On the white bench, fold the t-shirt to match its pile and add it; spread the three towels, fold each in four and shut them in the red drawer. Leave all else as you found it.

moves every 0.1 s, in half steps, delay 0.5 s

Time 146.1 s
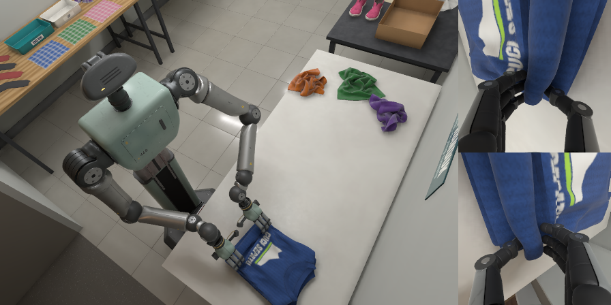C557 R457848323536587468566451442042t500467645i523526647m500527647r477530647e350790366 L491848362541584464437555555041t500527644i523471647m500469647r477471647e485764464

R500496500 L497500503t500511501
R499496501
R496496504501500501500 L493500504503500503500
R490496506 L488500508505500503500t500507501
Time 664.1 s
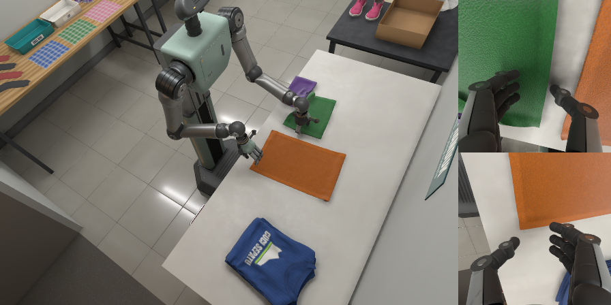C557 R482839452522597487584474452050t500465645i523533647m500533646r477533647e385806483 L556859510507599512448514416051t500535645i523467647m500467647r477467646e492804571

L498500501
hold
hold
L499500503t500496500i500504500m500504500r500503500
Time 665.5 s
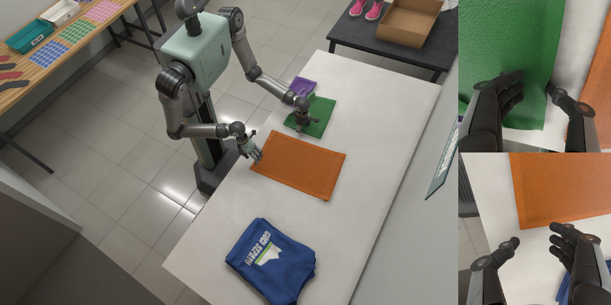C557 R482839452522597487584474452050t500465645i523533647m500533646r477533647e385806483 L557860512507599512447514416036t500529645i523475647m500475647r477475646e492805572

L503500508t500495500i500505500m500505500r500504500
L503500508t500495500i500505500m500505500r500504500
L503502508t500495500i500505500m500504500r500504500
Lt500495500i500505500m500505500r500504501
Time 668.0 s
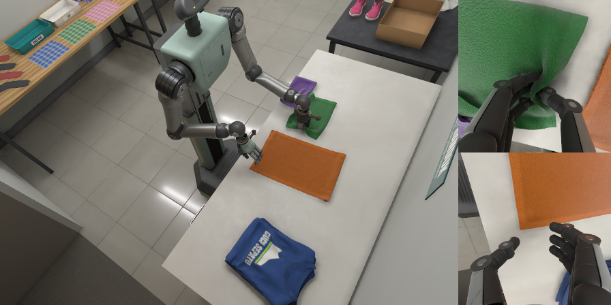C557 R482839452522597487584474452050t500465645i523533647m500533646r477533647e385806483 L559860515508599512448514416003t500511644i523499645m500490647r477502643e492805573

L508466516498500501500
L511466521498500501500
L517464527497500502500
L521466532496500505500
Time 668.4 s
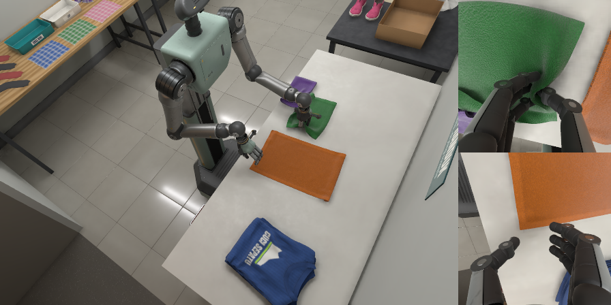C557 R482839452522597487584474452050t500465645i523533647m500533646r477533647e385806483 L560855516507599511448513416003t500510644i523500645m500490647r477504643e491805573

L524466537494500509500
L519474530494498509500
L507488515
hold
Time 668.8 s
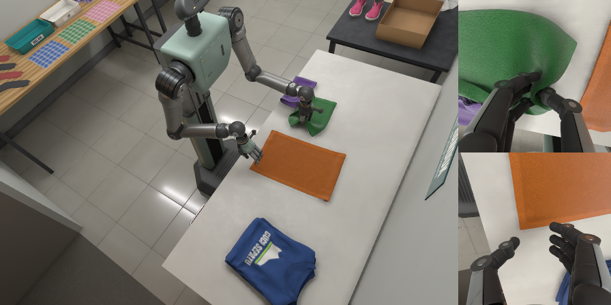C557 R482839452522597487584474452050t500465645i523533647m500533646r477533647e385806483 L563847521505600508448510415003t500510644i523500645m500490647r477504643e491805573

hold
hold
hold
hold
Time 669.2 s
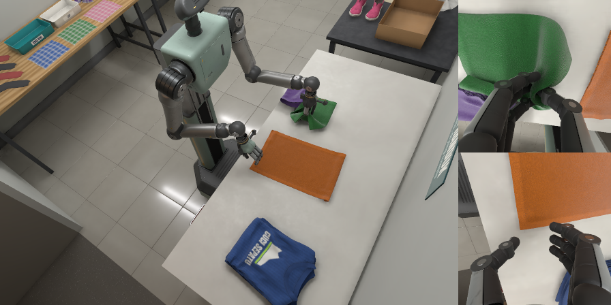C557 R482839452522597487584474452050t500465645i523533647m500533646r477533647e385806483 L566843526500600505448504415003t500510644i523500644m500490647r477504643e491805571

hold
hold
hold
hold
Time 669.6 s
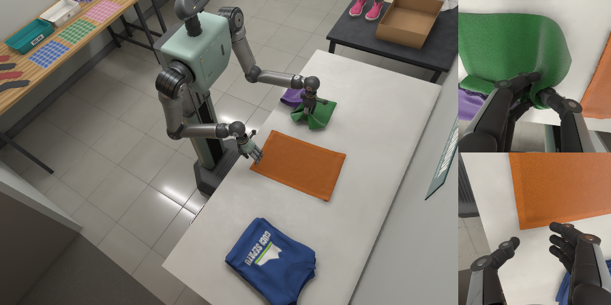C557 R482839452522597487584474452050t500465645i523533647m500533646r477533647e385806483 L566843526500600505448505415003t500510644i523500644m500490647r477504643e491805571

hold
hold
hold
hold
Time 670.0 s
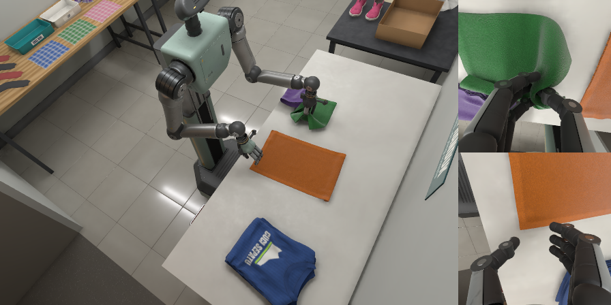C557 R482839452522597487584474452050t500465645i523533647m500533646r477533647e385806483 L566843526500600505448505415003t500510644i523500644m500490647r477504643e491805571

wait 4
Le507500507
L500496504498500501500
L512488523493500504500
L525480539491500508500
L531480549490498511500
L534482552490498514500
L532488553489500512500
L533494555489498512500
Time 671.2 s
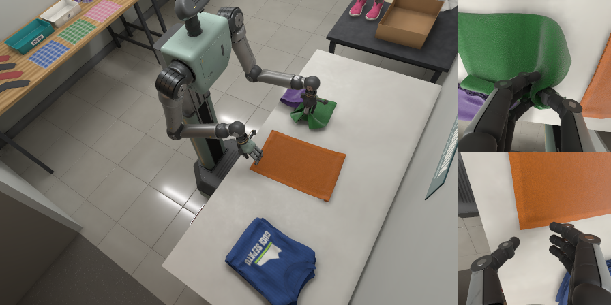C557 R482839452522597487584474452050t500465645i523533647m500533646r477533647e385806483 L568842529498600502448501415003t500510644i523501644m500490647r477504643e492805571

L532500553487498513500
L529504548487500513500
L526510545488500510500
L525514543489500509500
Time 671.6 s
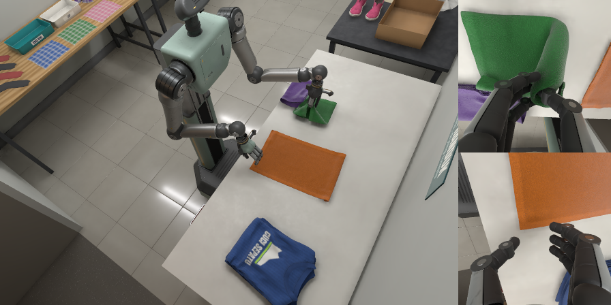C557 R482839452522597487584474452050t500465645i523533647m500533646r477533647e385806483 L575839540489599494449489415003t500510644i523501644m500490647r477504643e495803567

L523516540490500511500
L522516534490500511500
L515520526489500509500
L511522521491500508500
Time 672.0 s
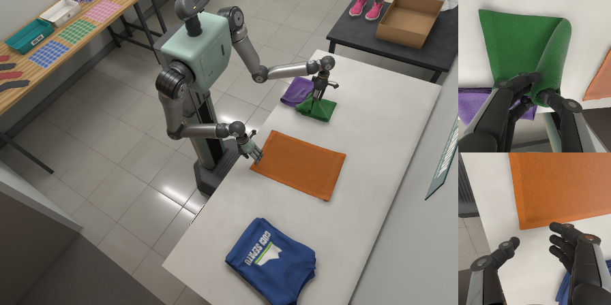C557 R482839452522597487584474452050t500465645i523533647m500533646r477533647e385806483 L580841549481597485451477416003t500510644i523501644m500490647r477505643e503800565

L507524515493500507500
L505524511492502505500
L502524511492502505500
L503522508492500505500
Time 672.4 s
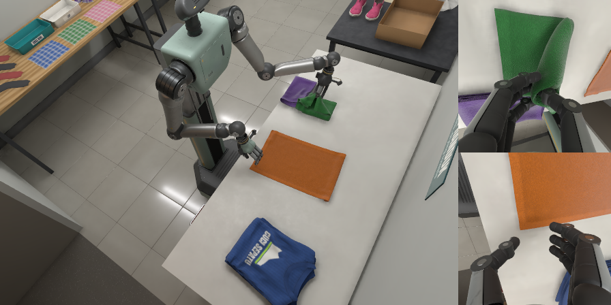C557 R482839452522597487584474452050t500465645i523533647m500533646r477533647e385806483 L585845556473593477453466418003t500510644i523501644m500490647r477505642e510796565

L499512503
hold
L497498499
hold
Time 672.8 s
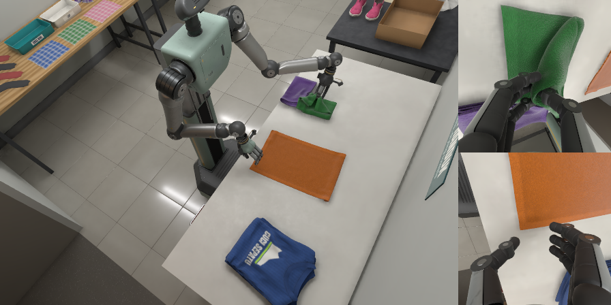C557 R482839452522597487584474452050t500465645i523533647m500533646r477533647e385806483 L587851558467590470455457422003t500510644i523501644m500490647r477505642e515793566

hold
hold
L498496501503500498500t500480489i500505497m500515494r500501499
L498496501506500494500t500494495i500492501m500502498r500488503
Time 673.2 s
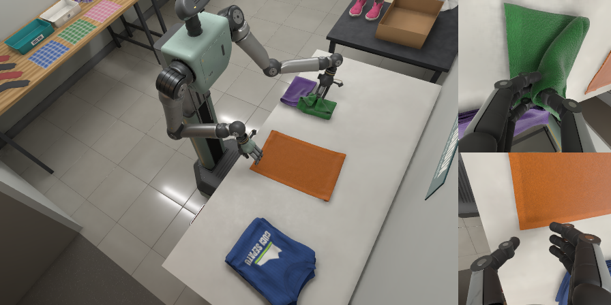C557 R482839452522597487584474452050t500465645i523533647m500533646r477533647e385806483 L587852559466589469456456422003t500510644i523501644m500490647r477505642e516793567

L498496501507500493500t500516500i500472503m500485500r500472505
L498496501506500494500t500528501i500467503m500479500r500460504
L499496503505500492500t500530502i500471502m500479500r500467502
L500496504506498491500i500480500m500482500
L502498506507498493500t500510499i500490499
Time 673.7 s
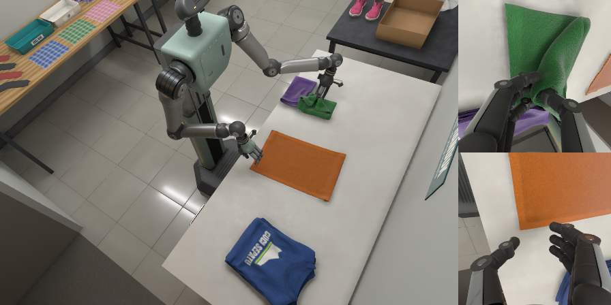C557 R482839452522597487584474452050t500465645i523533647m500533646r477533647e385806483 L587852559469591472454460421004t500510644i523498644m500488647r477500643e515793567

L504496509509500492500t500504500
L504496509508500490500
L504498509506498491500
L504498509509498492500
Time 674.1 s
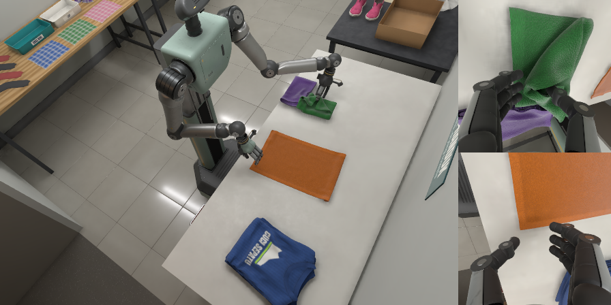C557 R482839452522597487584474452050t500465645i523533647m500533646r477533647e385806483 L587852560473593475453465419050t500536645i523467647m500468647r477466647e512795567

L506498513511500491500
L507498515513500487500
L510498520515500486500
L511500524516500485500
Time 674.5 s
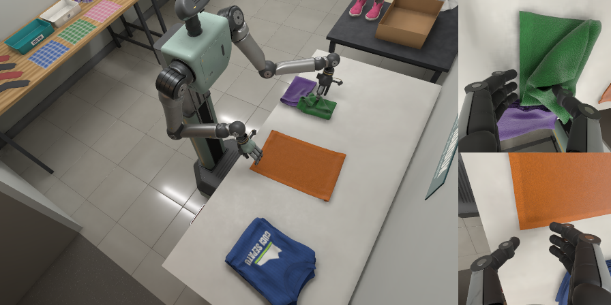C557 R482839452522597487584474452050t500465645i523533647m500533646r477533647e385806483 L589852562480596481452474416060t500540645i523462646m500462647r477463647e510797569

L513498527516500485500
L511500528516500485500
L513500527516500485500
L512500523515500486500
